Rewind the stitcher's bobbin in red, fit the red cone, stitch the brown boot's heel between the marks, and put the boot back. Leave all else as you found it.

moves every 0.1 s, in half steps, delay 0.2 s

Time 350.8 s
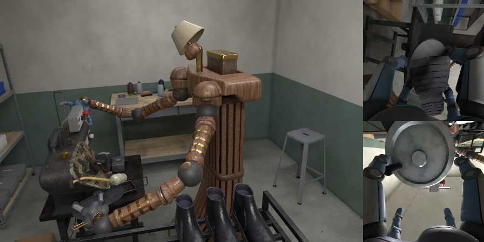C521 R321648682512501401569428508195t500384676i610500679m500610679r390500679e408686775 L377727537452532581423440478096t500577678i539493678m502462678r425512678e504664511

R541456511t500507503 L511496509t502465495
R545466512t500508504 Lt502465495
R544476510t500508504 L510494508t502465495
R528486505t500508503 Lt502465495
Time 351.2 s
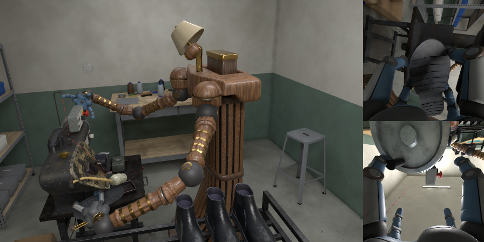C521 R328637684511501401570429507195t500386677i610500679m500610679r390500679e409685779 L378727538451532581423441477096t500577678i539493678m502462678r425512678e505663510

Rt500507502 L507496505t502465495
R504500502 Lt502465495
Lt502465495
Rt500501501 Lt502465495
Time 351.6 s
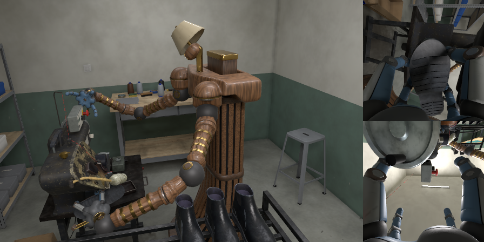C521 R332635684512501401571430508195t500393680i610500679m500610679r390500679e411686781 L378726538451532581423440478096t500577678i539493678m502462678r425511678e506663510

Lt502465495
R509500504t500500501 Lt502465495
R544500510t500501500e519518512 Lt502465495
R579506518t500501500e542540524 L505498504t502465495
R593528522e559560520 Lt502465495
R581554519e562568508 Lt502465495
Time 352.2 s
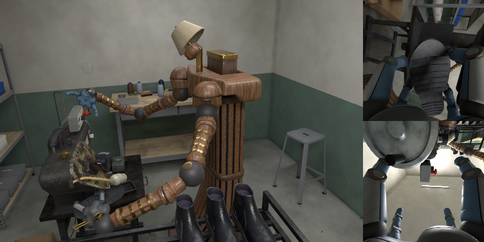C521 R335635685512501401571430508195t500391680i610500679m500610679r390500679e413688782 L378727538452532581423440478096t500577678i539493678m502462678r425511678e506663510

R556578512e556566495 Lt502465495
R529592508t500499499e545558486 Lt502465495
R499596502t500498499e526540479 Lt502465495
R471590497e504520476 Lt502465495
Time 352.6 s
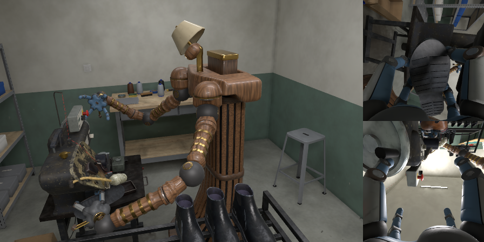C521 R352645688511500401571430508195t500393680i610500679m500610679r390500679e427702785 L378726538451532581423440478096t500577678i539493678m502462678r425512678e505664511

R444572489t500494498e476494475 Lt502465495
R424552485t500493498e452472475 Lt502465495
R412520483t500492497e434452477 Lt502465495
R409492484t500491497e426438475 Lt502465495
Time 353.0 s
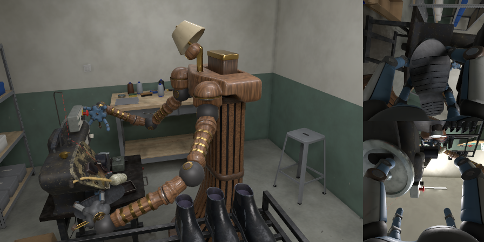C521 R346664687512500401571430509195t500395680i610500679m500610679r390500679e430708780 L378726538451532581423440478096t500577678i539493678m502462678r425512678e505664511

R417456485t500493497e425428477 Lt502465495
R434432487t500495498e432426480 Lt502465495
R459412494e448434489 Lt502465495
R486404498t500500501e464444498 Lt502465495
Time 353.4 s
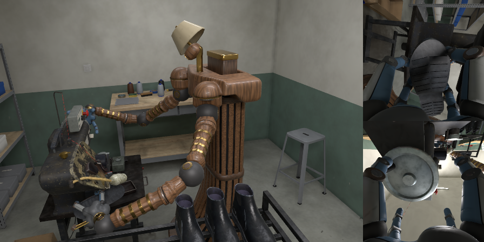C521 R327664683513500401569428509195t500389678i610500679m500610679r390500679e415696776 L378727538452532581423440478096t500577678i539493678m502462678r425512678e505664511

R509414504t500503502e481464505 Lt502465495
R524432506t500506502e494480510 Lt502465495
R534448508t500507503 L504498502498500499500t502465495
R541456511t500508503 Lt502465495
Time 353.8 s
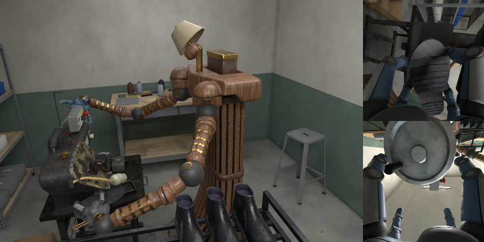C521 R322646682512501401569428508195t500383676i610500679m500610679r390500679e408685776 L378727538452532582423440478096t500577678i539493678m502462678r425511678e505664511

R545468512t500509503 Lt502465495m478542474
R542476509t500509503 Lt502465495
R526488505t500507503 Lt502465495
R512496503 Lt502465495
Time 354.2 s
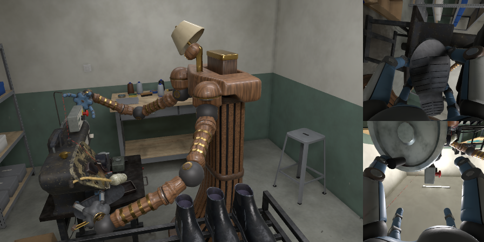C521 R329636684511501401570429508195t500387678i610500679m500610679r390500679e410685780 L378727538452532581423440477096t500577678i539493678m502462678r425511678e505664511

R504500502 Lt502465495
Lt502465495
Lt502465495
Rt500502501 Lt502465495
